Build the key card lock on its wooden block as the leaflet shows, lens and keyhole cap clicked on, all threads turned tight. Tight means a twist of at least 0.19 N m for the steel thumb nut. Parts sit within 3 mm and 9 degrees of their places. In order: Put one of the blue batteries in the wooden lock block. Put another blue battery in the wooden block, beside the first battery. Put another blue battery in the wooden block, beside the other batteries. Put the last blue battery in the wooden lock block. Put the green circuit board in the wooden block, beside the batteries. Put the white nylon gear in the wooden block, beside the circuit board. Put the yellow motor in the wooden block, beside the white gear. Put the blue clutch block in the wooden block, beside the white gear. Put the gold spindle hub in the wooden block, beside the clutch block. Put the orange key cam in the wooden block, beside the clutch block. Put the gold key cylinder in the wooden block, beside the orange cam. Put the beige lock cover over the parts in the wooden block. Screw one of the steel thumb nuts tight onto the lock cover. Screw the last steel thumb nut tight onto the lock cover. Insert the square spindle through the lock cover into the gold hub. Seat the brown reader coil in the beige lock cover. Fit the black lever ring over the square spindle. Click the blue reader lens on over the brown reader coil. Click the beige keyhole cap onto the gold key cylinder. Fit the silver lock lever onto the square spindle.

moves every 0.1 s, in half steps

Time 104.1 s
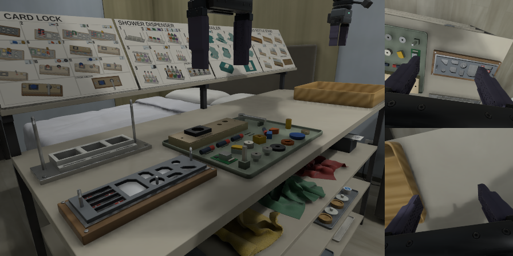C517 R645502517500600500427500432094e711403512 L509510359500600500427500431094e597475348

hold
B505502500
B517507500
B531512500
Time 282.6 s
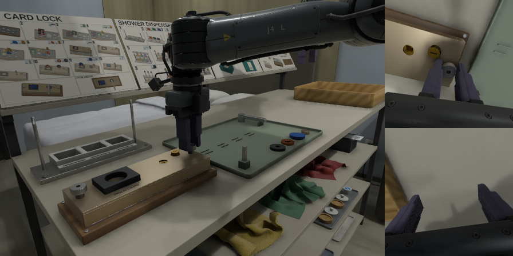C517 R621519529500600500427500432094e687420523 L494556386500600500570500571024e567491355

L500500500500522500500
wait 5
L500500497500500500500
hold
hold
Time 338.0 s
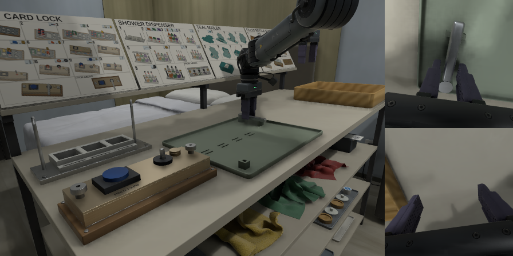C517 R621519529500600500427500432094e687420523 L548566480500600500427500431029e568481397

hold
hold
hold
L502502499500502500479
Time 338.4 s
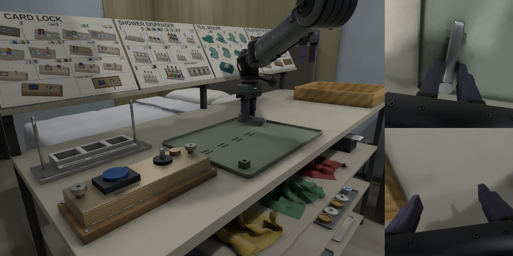C517 R621519529500600500427500432094e687420523 L548566480500600500427500432029e568481397

hold
hold
hold
hold
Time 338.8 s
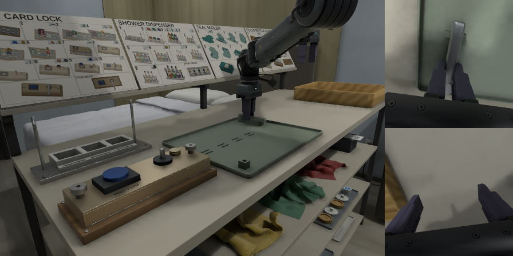C517 R621519529500600500427500432094e687420523 L548566480500600500427500432015e568481397

hold
L500492500
L500480500
L500460500
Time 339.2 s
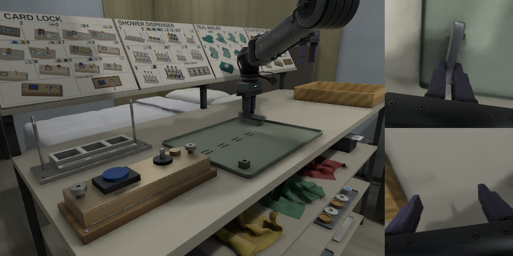C517 R621519529500600500427500432094e687420523 L548564480500600500427500432015e568482396

L499438498
L492426491
L484424477
L473438455501498502500
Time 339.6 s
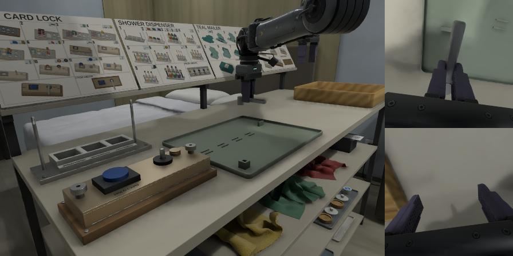C517 R621519529500600500427500432094e687420523 L546547477500600501427501432015e570484390

L459460432503498503500
L450480414
L446494407
L446500407
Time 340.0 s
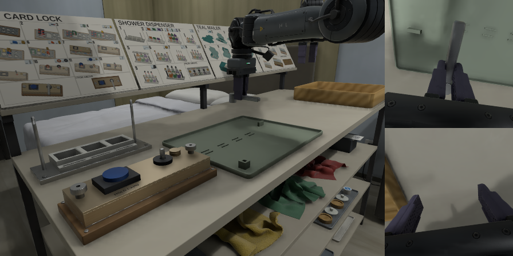C517 R621519529500600500427500432094e687420523 L535543458499600502427501432015e572489376

L446500407
L445500405
L446500407
L446502407
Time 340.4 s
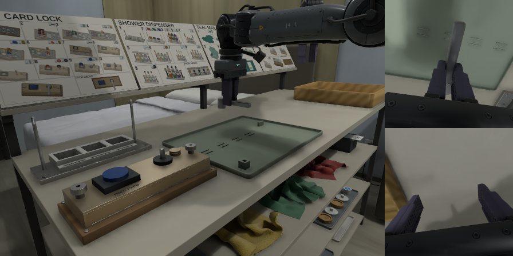C517 R621519529500600500427500432094e687420523 L523543437499600502427501432015e577491364

L446500410
L445500408
L446500407
L446500407500500503500
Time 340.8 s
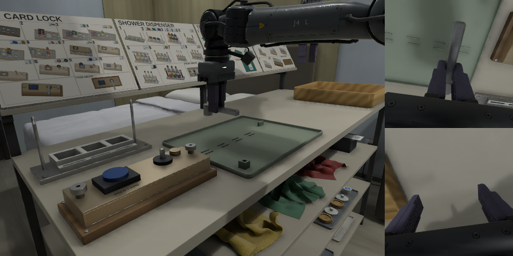C517 R621519529500600500427500432094e687420523 L512543419499600502427501432015e582492360

L446500407
L446500407
L445500408
L445498408
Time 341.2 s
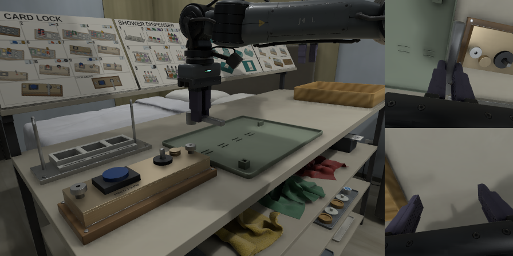C517 R621519529500600500427500432094e687420523 L499543395498600503427500432015e583492360

L445498408
L446500407
L446500410
L456504425497500500500
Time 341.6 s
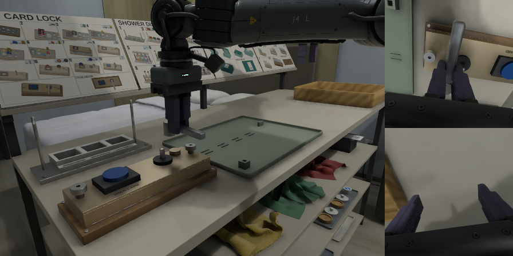C517 R621519529500600500427500432094e687420523 L487543375498600503427500432015e578492363

L471512449496500498500
L484516472496500498500
L495514488496500498500
L500510497
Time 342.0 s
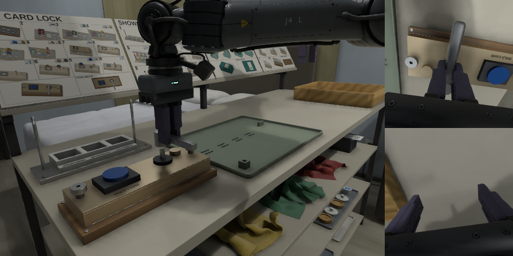C517 R621519529500600500427500432094e687420523 L484547369500600500427500432015e573492360

hold
hold
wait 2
L501508502500500497500
L503518500
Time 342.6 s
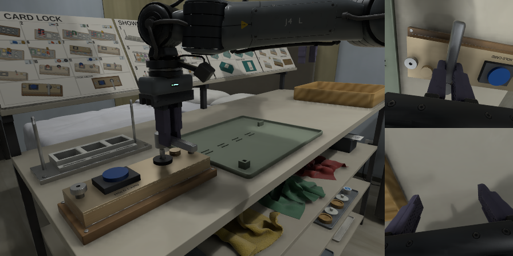C517 R621519529500600500427500432094e687420523 L484548369501600500427500432015e573491360

L502522499
L502524499
L500520500
L498514501
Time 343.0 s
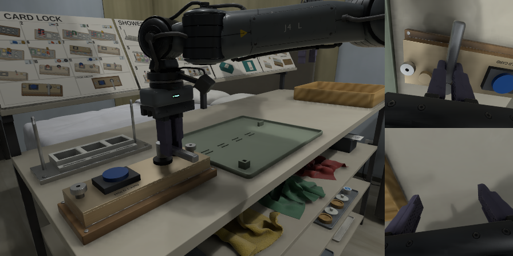C517 R621519529500600500427500432094e687420523 L484552369501600500427501432015e573492358

L498508501
hold
hold
L502502499499500498510
L502502499499500498509
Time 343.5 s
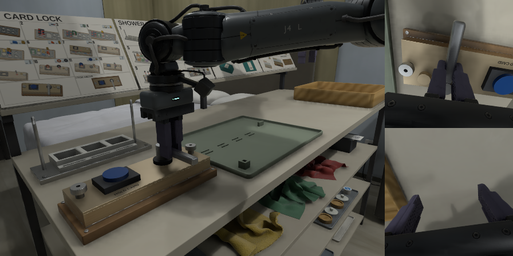C517 R621519529500600500427500432094e687420523 L484553369501600500427500432015e572491358

hold
hold
L500500500
hold
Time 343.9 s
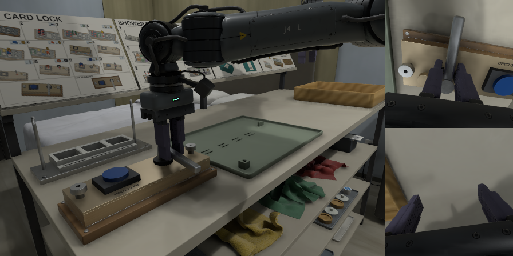C517 R621519529500600500427500432094e687420523 L484554369501600499427500432024e572492358

L500494500
L500484500
L498474501
L497468503
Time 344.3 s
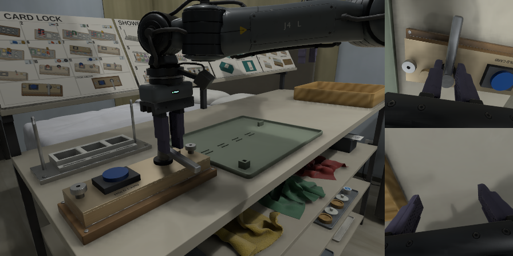C517 R621519529500600500427500432094e687420523 L484549369501600499427500432024e573492359

L490472510500500500485
L479484522
L475498529
L478508523
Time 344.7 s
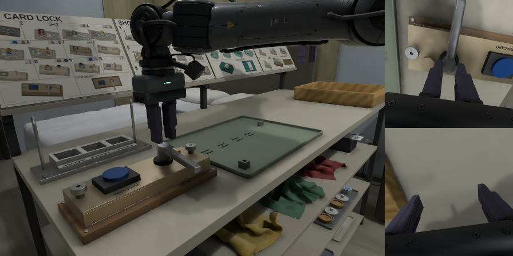C517 R621519529500600500427500432094e687420523 L480547374501600499427500432024e569491360

L486514514
L494514508
L495510504
L497510503
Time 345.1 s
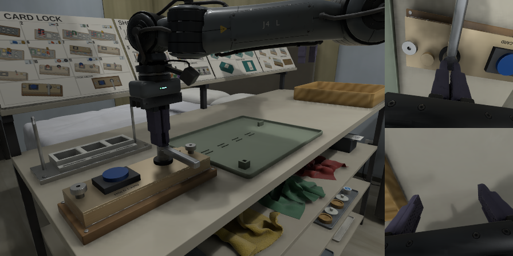C517 R621519529500600500427500432094e687420523 L478550376501600499427500432008e566491360

L500510503
hold
hold
L501504502
L501502502
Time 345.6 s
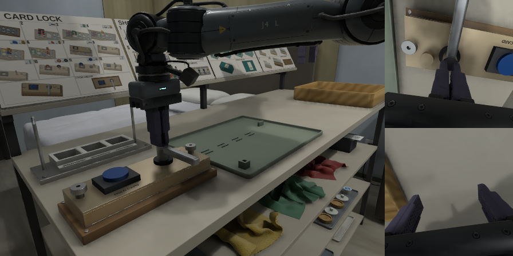C517 R621519529500600500427500432094e687420523 L478550376501600499427500432008e566491360

L501498502
L501496502
L500494500
L499492498
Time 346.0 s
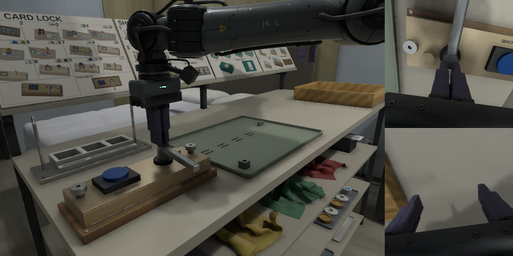C517 R621519529500600500427500432094e687420523 L478549376501600499427500432008e566491360

L500486500
L503478500500500500540
L507468499500500500540
L513460497500500500540
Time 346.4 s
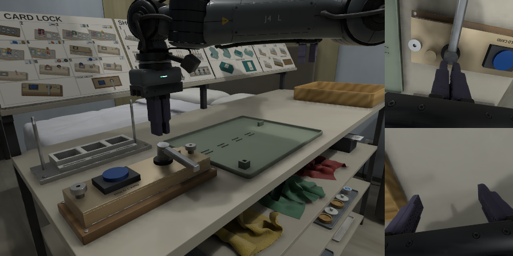C517 R621519529500600500427500432094e687420523 L479543376501600500427500432008e567491362

L529464494500500500540
L544476490500500500540e540504514
L552488491500500500540
L552496491500500500540
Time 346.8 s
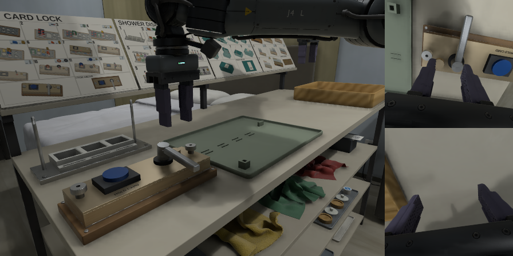C517 R621519529500600500427500432094e687420523 L487538374500600500427500432044e575491364

L542500491500500500540
L526500494500500500536
L512500498
hold
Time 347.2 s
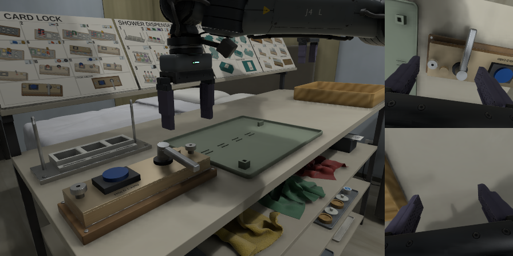C517 R621519529500600500427500432094e687420523 L494538373500600500427500432094e582492364

hold
hold
hold
hold
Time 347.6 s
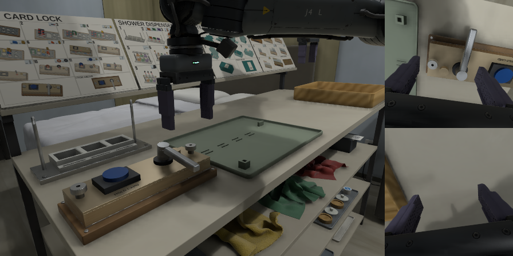C517 R621519529500600500427500432094e687420523 L494538373500600500427500432094e582492364

hold
hold
hold
hold
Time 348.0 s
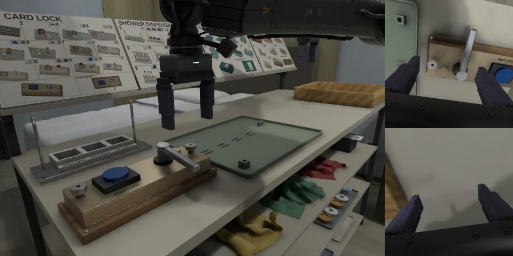C517 R621519529500600500427500432094e687420523 L494538373500600500427500432094e582492364

done
